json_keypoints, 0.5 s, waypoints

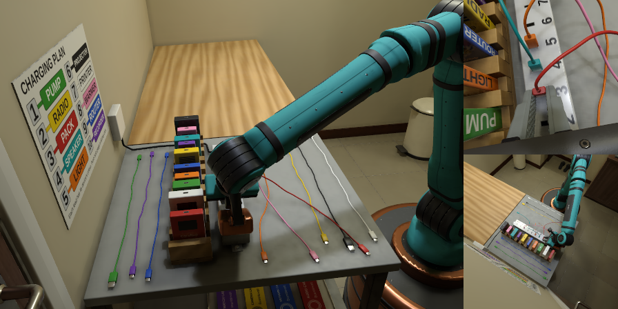R 737 103 858, 5 -59 -81, -100 -3 -4, 15. Base. Camera 774 774 1399, -6 -85 -53, -99 10 -4
{"arm": {"points": [731.8, 173.1, 954.7, 754.8, 103.3, 858.2, 719.9, 102.3, 856.9]}, "base": [0.0, 0.0, 0.000]}

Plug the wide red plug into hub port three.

{"arm": {"points": [732.4, 172.2, 949.3, 747.5, 103.2, 851.8, 727.3, 102.4, 851.3]}, "base": [0.1, 0.1, 0.000]}
